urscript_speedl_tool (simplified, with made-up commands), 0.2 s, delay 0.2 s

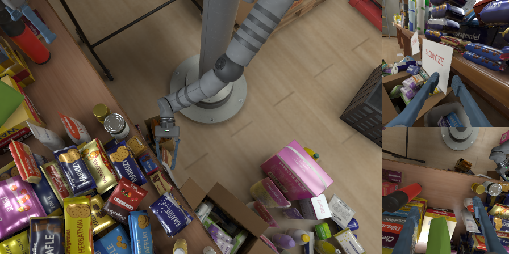R -464 705 535, 0 100 0, 82 0 -57, 124. L -92 1121 188, -1 16 -99, -100 0 1, 30. Camera 1824, 0 95 30, 100 -1 0

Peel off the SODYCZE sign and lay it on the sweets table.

right: speedl(in_tool([0.000, 0.000, 0.000, 0.00, 0.00, 0.00]), a=5)
right: rq_move(0)
left: speedl(in_tool([-0.001, -0.011, -0.004, 0.00, 0.00, -0.06]), a=5)
left: rq_move(254)
